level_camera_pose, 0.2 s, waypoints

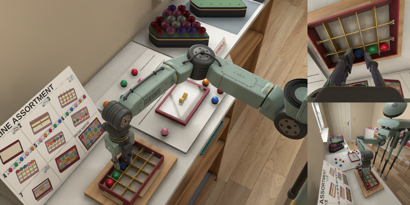R -108 1111 719, 0 100 0, -73 0 -68, 32. Base. Camera 1183, 0 75 66, 100 0 0
R473778430500600500427500432032 B500500500

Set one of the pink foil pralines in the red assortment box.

R474774431
